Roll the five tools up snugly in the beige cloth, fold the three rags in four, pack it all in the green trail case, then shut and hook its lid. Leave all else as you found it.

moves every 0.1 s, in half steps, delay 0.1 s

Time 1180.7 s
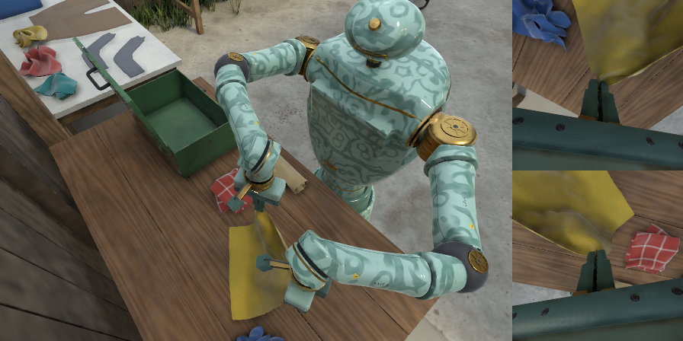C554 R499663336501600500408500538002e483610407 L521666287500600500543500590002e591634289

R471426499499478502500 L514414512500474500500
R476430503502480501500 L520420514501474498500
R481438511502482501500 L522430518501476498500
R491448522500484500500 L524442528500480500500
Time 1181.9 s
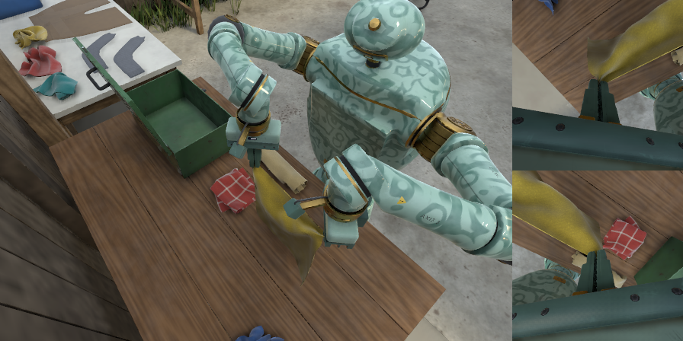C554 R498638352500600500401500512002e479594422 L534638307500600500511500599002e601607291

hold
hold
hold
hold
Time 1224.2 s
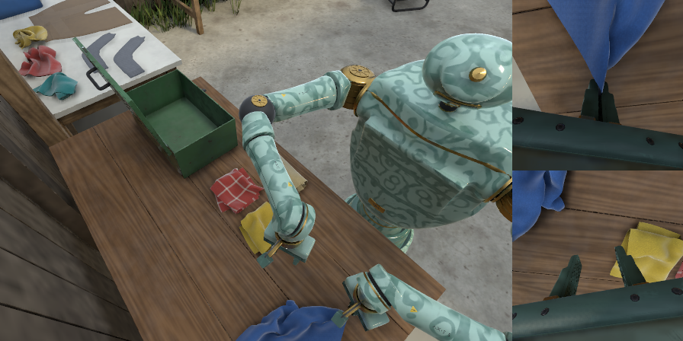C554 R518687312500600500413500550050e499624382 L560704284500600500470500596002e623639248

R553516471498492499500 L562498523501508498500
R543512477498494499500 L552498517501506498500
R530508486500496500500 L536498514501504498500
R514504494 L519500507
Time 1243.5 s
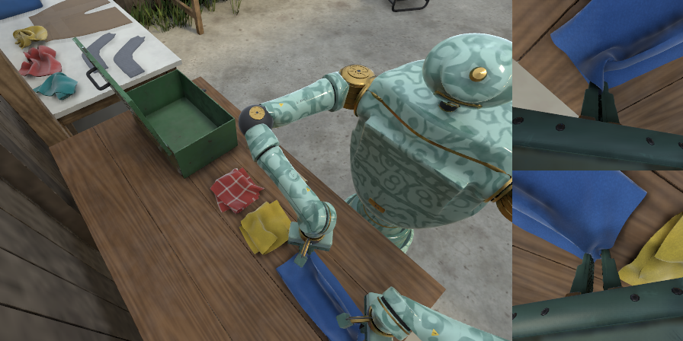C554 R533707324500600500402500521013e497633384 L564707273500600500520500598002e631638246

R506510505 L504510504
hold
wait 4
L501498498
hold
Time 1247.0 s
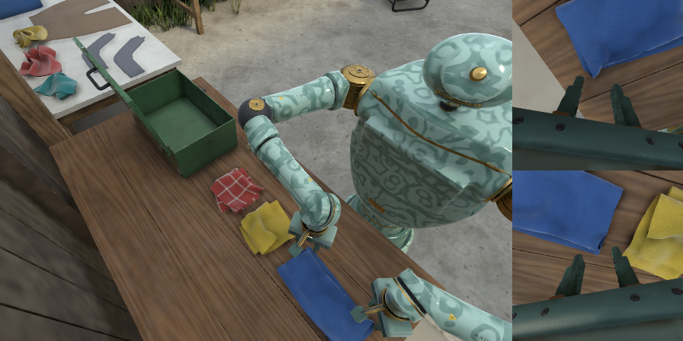C554 R532696322499600500410500544040e497628385 L569695279500600500497500600040e633631246

R482490469500514500500 L492492521500486500500
R490496484 L495498513
R497498496
hold
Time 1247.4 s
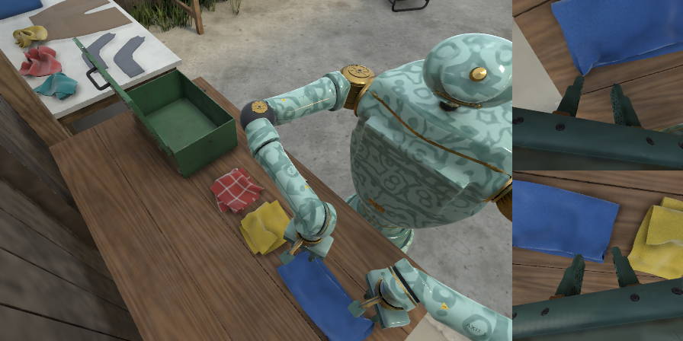C554 R529694317500600500415500552040e499627382 L567694283500600500489500599040e629629246

hold
R494502477500508500516 L497504514500490500516
R484504452500518500500 L491508527500480500500
R481510432500526500500 L485516537500472500500
R483518422497530501500 L480522544500466500500
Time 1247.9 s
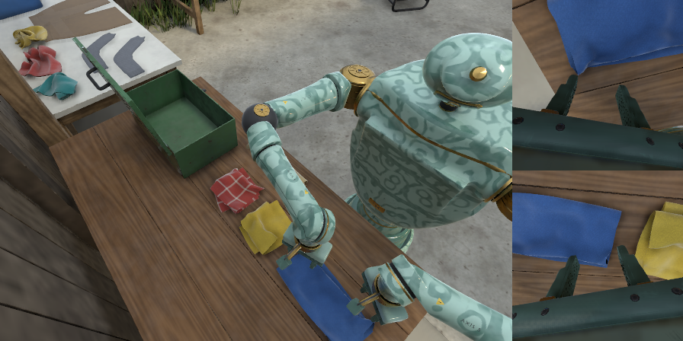C554 R528694312500600500418500557056e501628378 L566695286500600500482500598056e626629247

R494524423497534501500 L477528545500466500500
R502530429497534501500 L476532544501468503500
R515540436499528502500 L475538541501472503500
R524546440499524502500 L474542538500476500500
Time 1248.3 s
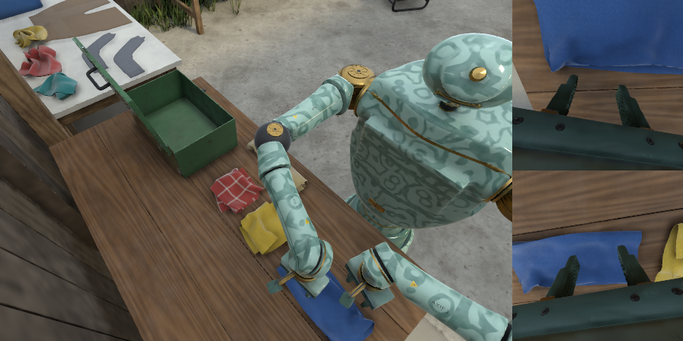C554 R526699296500600500434500575056e509633366 L561701295500600500458500591056e616630250

R524542454497518501500 L477538531500482500500
R518532469497512501500 L485528521499488502500
R510518485 L495514511
hold
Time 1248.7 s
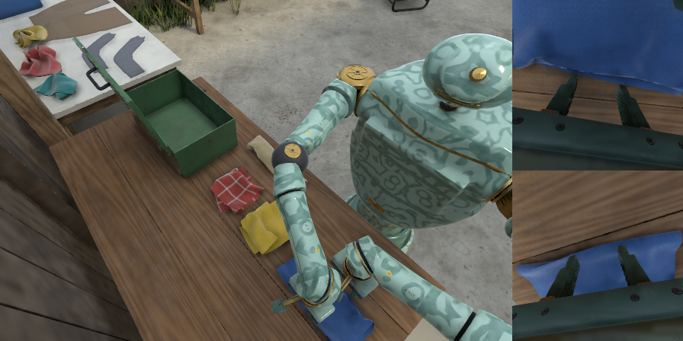C554 R530708286500600500445500583056e520640357 L557709302500600500446500584056e608635254

hold
L499498502
hold
R502504501 L500504500
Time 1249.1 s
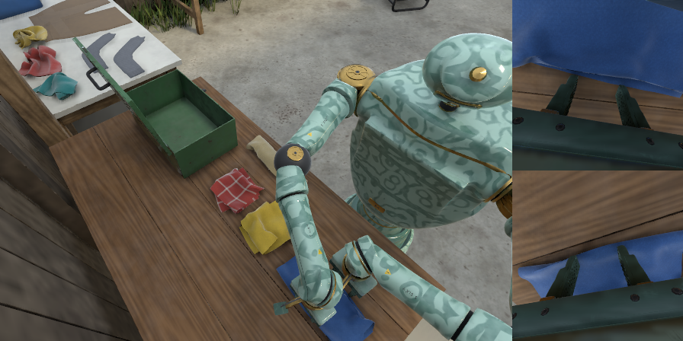C554 R531709285500600500445500584056e520640356 L557709302500600500445500584056e607635254

R504510502500502500500 L500508500
R504512502 L500510500
R503512504 L500510500
R503512504 L502512501
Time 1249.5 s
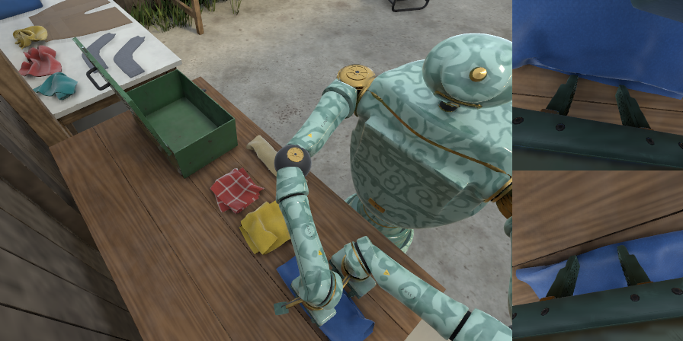C554 R531711285500600500446500584056e520641356 L556711302500600500445500584056e607636254

R503512504 L501510503
L499506502
hold
hold
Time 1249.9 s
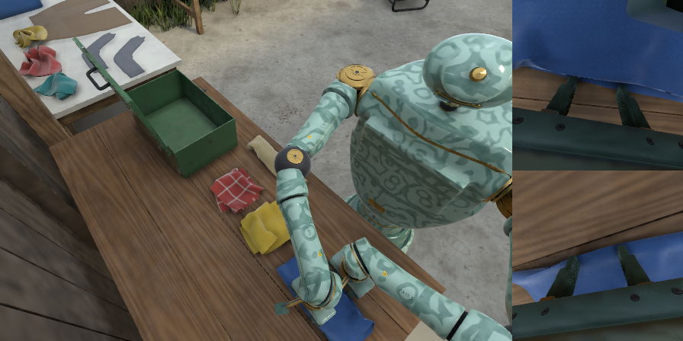C554 R532713286500600500446500584056e520643356 L556713302500600500445500584056e607638254

hold
R500500500
R500504500 L502502501
R502506501 L502504501
R502506501 L500504500
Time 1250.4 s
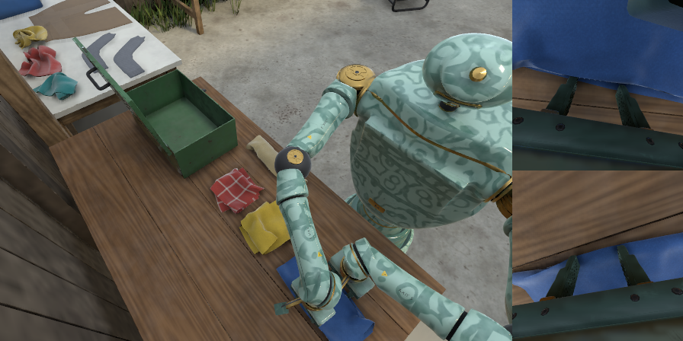C554 R531714286500600500446500584056e521643356 L556714302500600500445500584056e607638254

R502504501 L500504500
R500504500 L502506501
R500504500500500500492 L502506501501500498492
R500506500
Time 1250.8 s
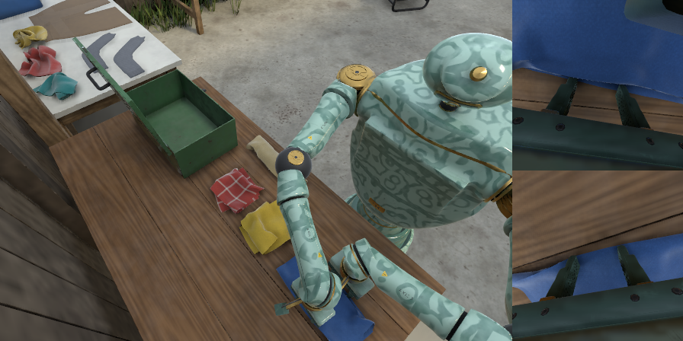C554 R532715286500600500446500584056e521644356 L556714302499600500445500584056e607638254

L502504501
hold
R499506502500500500494 L502506501500500500493
hold
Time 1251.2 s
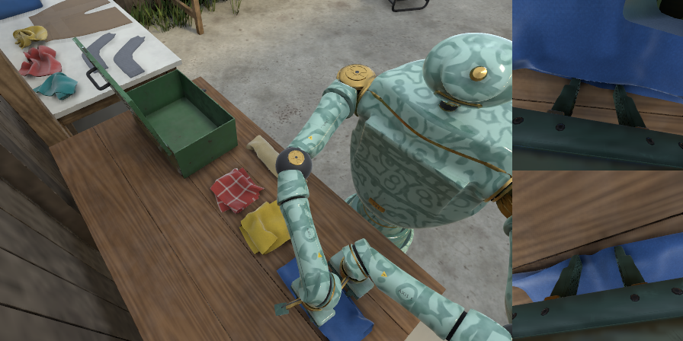C554 R532715286500600500446500584042e521644356 L556714302500600500445499584041e607638254

R500504500
L503504499
R500504500500500500492 L503504499501500498493
hold
R499506502
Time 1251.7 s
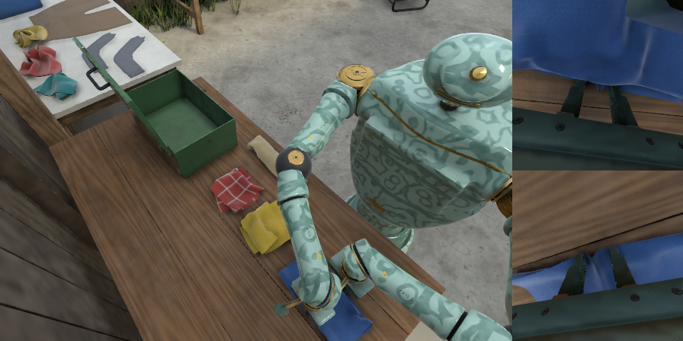C554 R532715286500600500446500584035e521644356 L556714302500600501446499584034e607638254

L500506500
R499504502500500500493 L500506500500500500493
hold
R500506500 L502504501
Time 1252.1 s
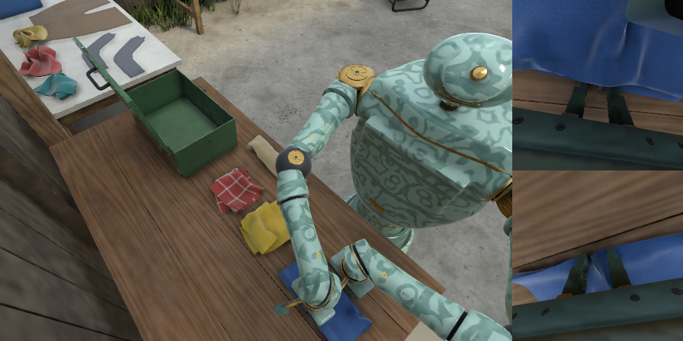C554 R532715286500600500446500584028e521644356 L556714302499600501446499584027e607638254

hold
R500504500500500500493 L502504501501500498493
hold
L502506501
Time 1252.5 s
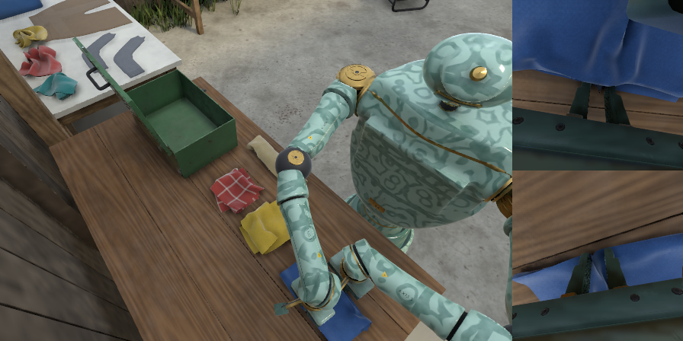C554 R532715286500600500446500584021e521644356 L556714302500600501445499584020e607638254

hold
R500506500500500500492 L502504501500500500493
hold
hold
L500506500
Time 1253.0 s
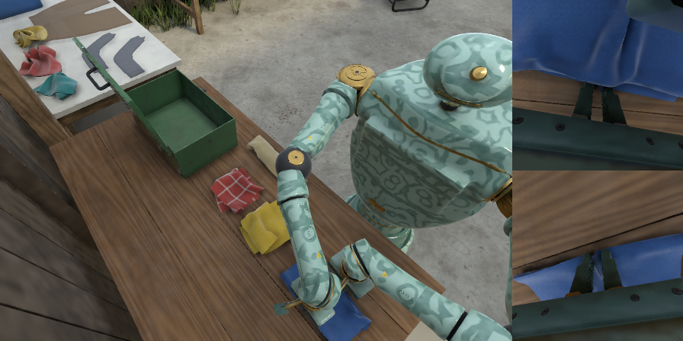C554 R532715286500600500446500584014e521644356 L556714302499600501446499584014e607638254

R500504500500500500493 L500506500501500498493
R500504500500500500493 L502506501500500500493
L502504501498500499495
R499506502
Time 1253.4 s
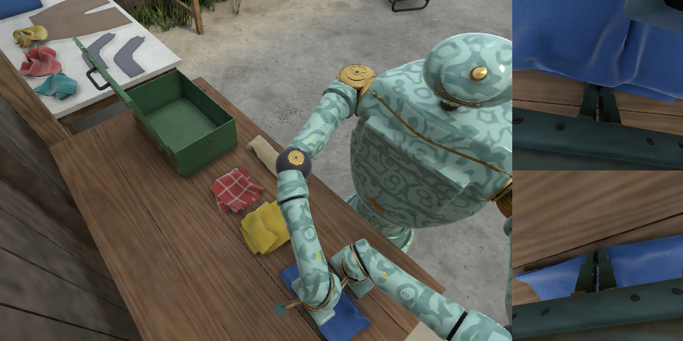C554 R532715286500600500446500584005e521644356 L556714302499600500446499584005e607638254

hold
L503506499
R499504502
hold
R499506502
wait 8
R499504502
hold
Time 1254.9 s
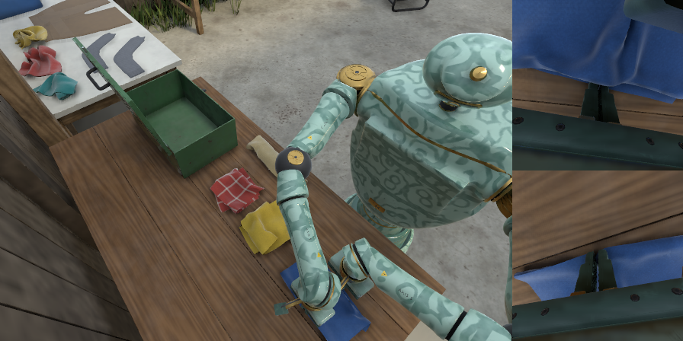C554 R532715286501600500446501584005e521644356 L556714302499600500446500584002e607638254

R500506500
L503504499
hold
L503506499
R499504502
hold
hold
R500506500
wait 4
R499504502
hold
R500506500
hold
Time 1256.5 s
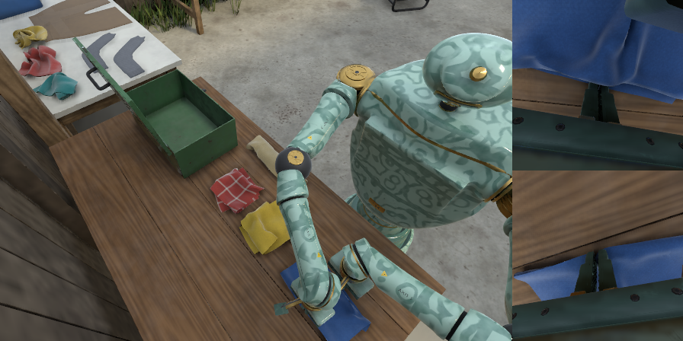C554 R532715286500600500446501584005e521644356 L556714302499600500446500584002e607638254

hold
hold
hold
R500504500
hold
hold
R499506502
hold
hold
hold
R500504500
hold
R500506500
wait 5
R499504502
hold
hold
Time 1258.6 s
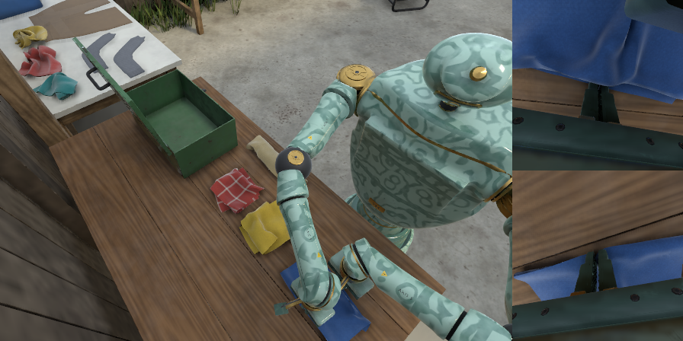C554 R532715286500600500446501584005e521644356 L556714302499600500446500584002e607638254

R500496500 L503498499
R500488500 L503490499
R500476500 L500478500
R501468503 L500470500
R499466502501498503500 L502468501
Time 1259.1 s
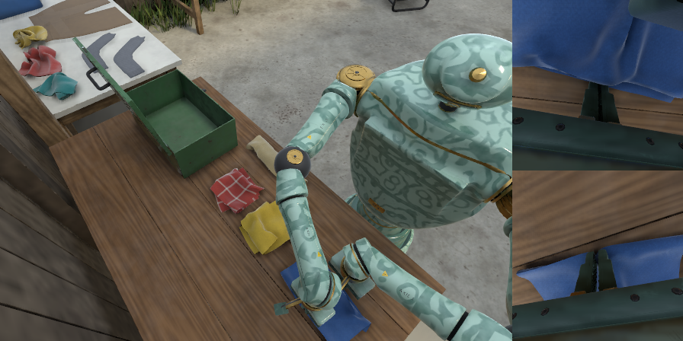C554 R532712286500600500446500584005e520642356 L556712302500600500446500584002e607637254

R500468500 L500468500
R503476499 L500474500501500498500
R500482500 L502482501
hold
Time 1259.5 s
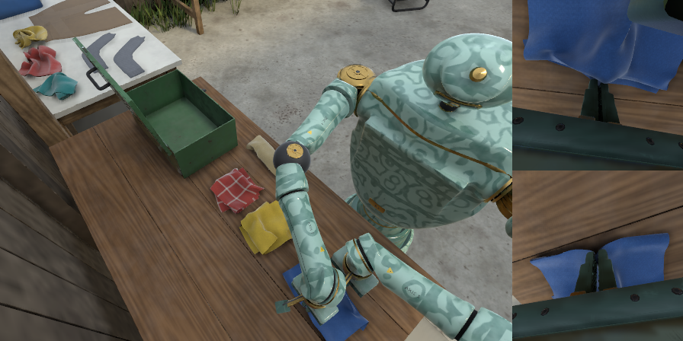C554 R531706286499600500445499584005e520638356 L556705302500600500445500584002e608632254

R500496500
L500500500
hold
R502496501 L500496500
R502484501 L501486503
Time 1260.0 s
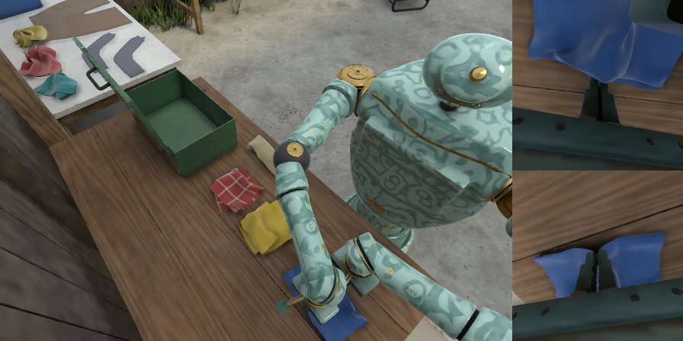C554 R531705286499600500445499584005e520637356 L556704302501600500445500584002e608631254

R502470501 L501472503
R501456503499502497500 L501458503
R501446503 L501450503
R499444502 L501446503499500502500
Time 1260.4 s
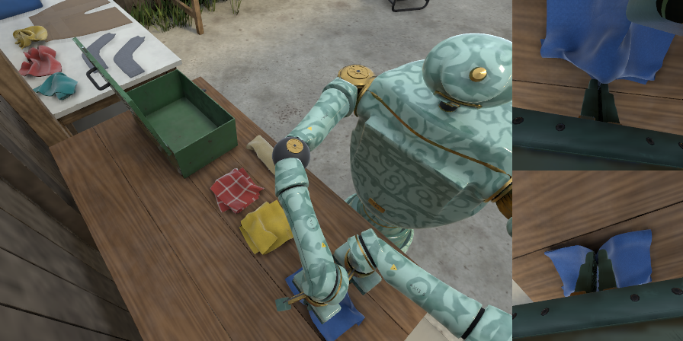C554 R532699286500600500446500584005e519634357 L557699302501600500446500584002e608628254

R502446505500504500500 L501446503499502502500
R501448512500508500500 L501448507500508500500
R497450519500514500500 L501450512501512498500
R494452529501516498500 L501450516501516498500
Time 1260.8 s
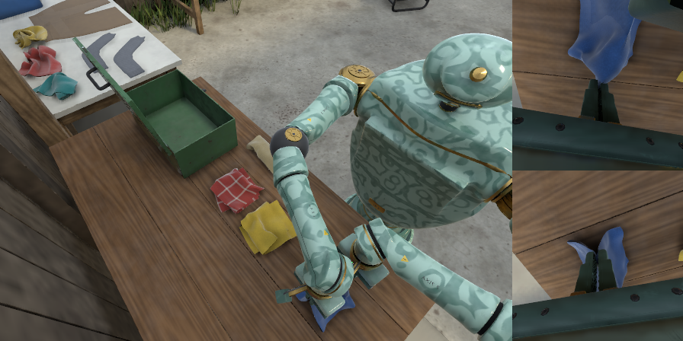C554 R531687287500600500448500586005e517627359 L557688303500600500448500585002e609620254

R494456535501516498500 L502452519500516500500
R494464533500512500500 L503460517500514500500
R498476526502510501500 L503472513500510500500
R500488513 L501486507
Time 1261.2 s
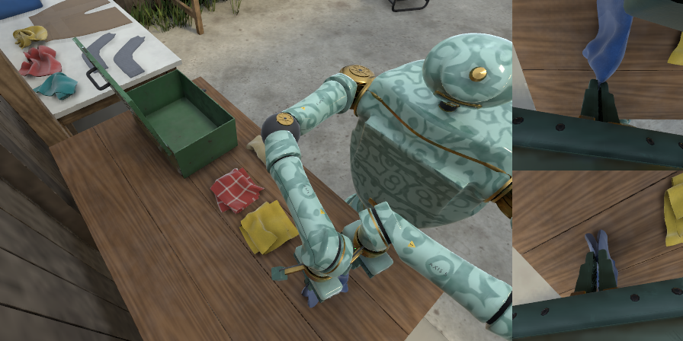C554 R530678293500600499458501591005e512621364 L557678306500600500457500590002e609613256

L501496503500502500500
hold
hold
hold
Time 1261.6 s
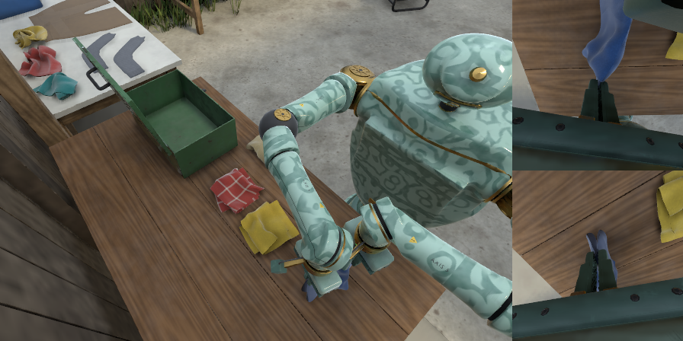C554 R530677295500600500460500592005e511620365 L557676307500600500460500592002e608612256

hold
hold
hold
hold
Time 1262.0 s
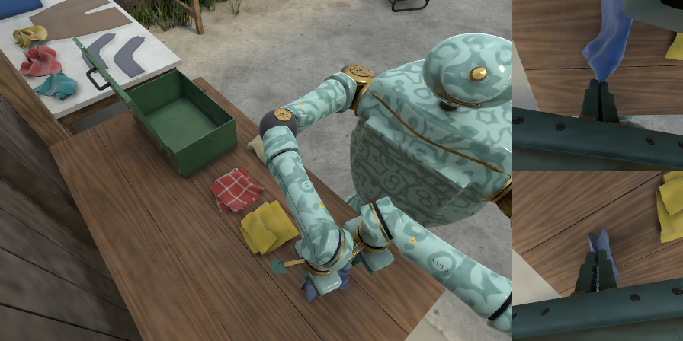C554 R530677295500600500460500592005e511620365 L557676307500600500460500591002e608612256

hold
hold
hold
hold
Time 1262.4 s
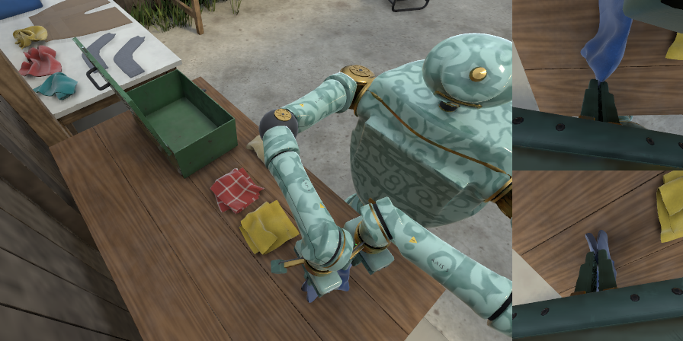C554 R530677295500600500460500592005e511620365 L557676307500600500460500591002e608612256

hold
hold
hold
hold
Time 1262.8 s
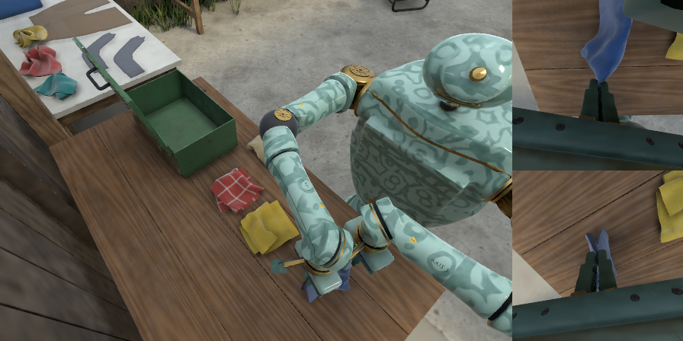C554 R530677295500600500460500592005e511620365 L557676307500600500460500591002e608612256

hold
hold
hold
hold
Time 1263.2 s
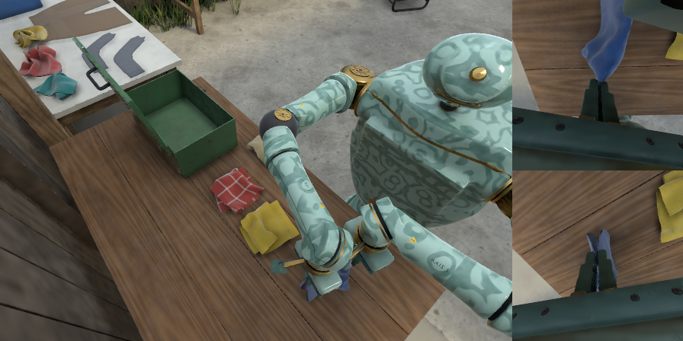C554 R530677295500600500460500592005e511620365 L557676307500600500460500591002e608612256

hold
hold
hold
hold
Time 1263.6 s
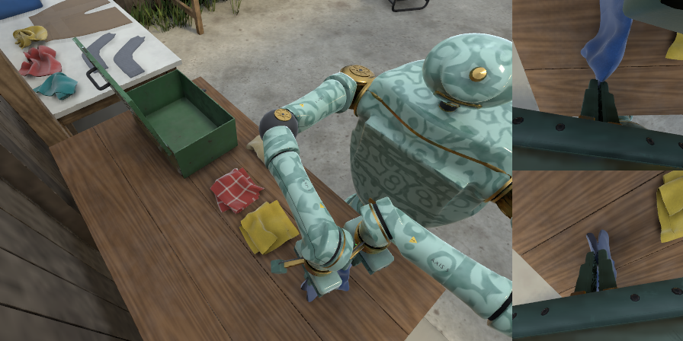C554 R530677295500600500460500592005e511620365 L557676307500600500460500591002e608612256

hold
hold
hold
hold
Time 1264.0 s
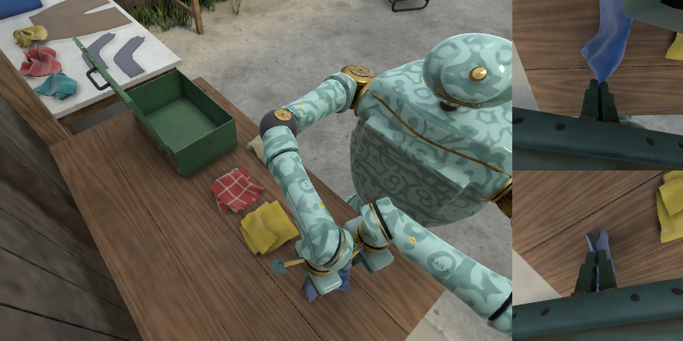C554 R530677295500600500460500592005e511620365 L557676307500600500460500591002e608612256

hold
R496486512498508499500 L502486501500510500500
R494472521498518499500 L499472502500520500500
R491460531497528501500 L497462501497526501500
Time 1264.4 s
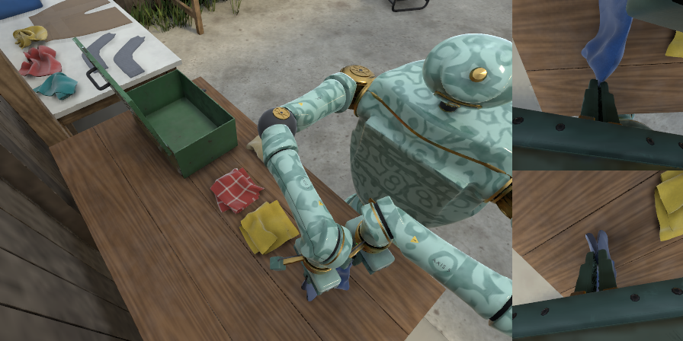C554 R529675296501600500464501593005e510620366 L557675307500600500464500593002e609612256

R491454536497532501500 L497456501498532499500
R490454538496534498500 L497454501498536499500e497490505
R490454538496536498500 L496456500496536498500
R491458536498536499500 L496458500496534500500
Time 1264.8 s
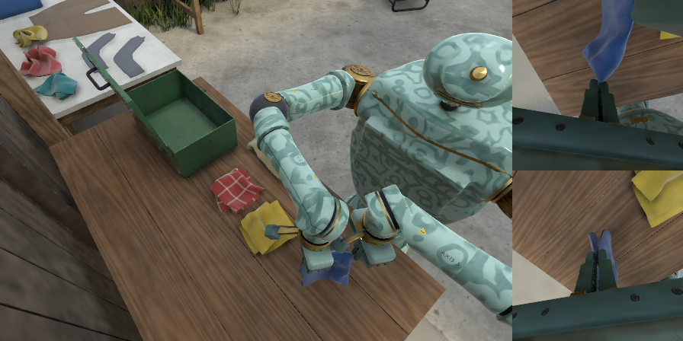C554 R527666304500600497487503599005e505615374 L557665307500600498487502599002e609609257

R494460535498536499500 L496458500496534500500
R494462533498534499500 L496462500498536499500
R495464531498534499500 L492464498498536499500
R496466529497534501500 L492468498495534502500
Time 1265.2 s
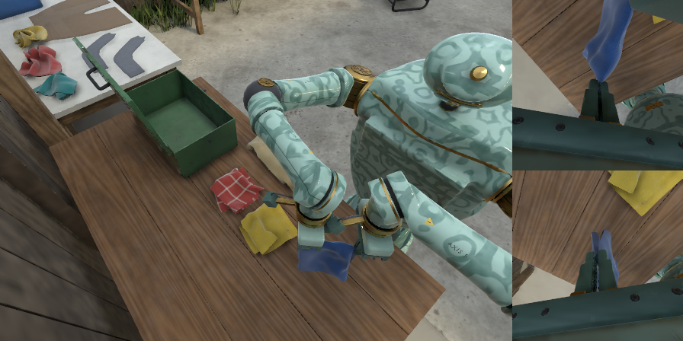C554 R525658311499600495513505599005e502611381 L555657307499600496514504599002e608606258

R499468529496536503500e490494524 L492470498494534504500
R499470529495536502500 L490470497494536504500
R500472527495534502500 L487470495495536502500
R500472527496534504500 L485472495494534504500
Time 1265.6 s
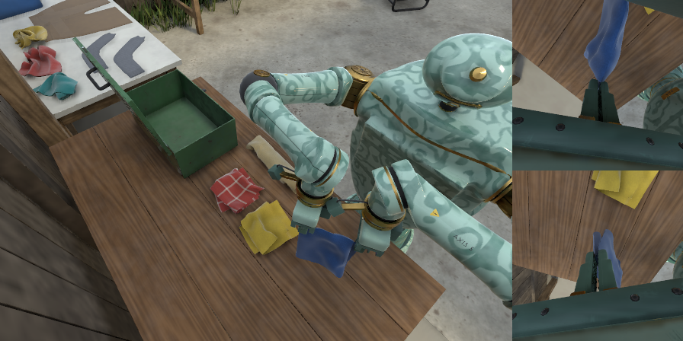C554 R525651317496600491539509592005e500610387 L553650306496600493539508592002e608604259

R502472528496534504500 L485474495494534504500
R504474527496534503500 L483476494494534504500
R503478524496534503500 L480478495494534504500
R504480522496532503500 L483480494496532504500e488514501
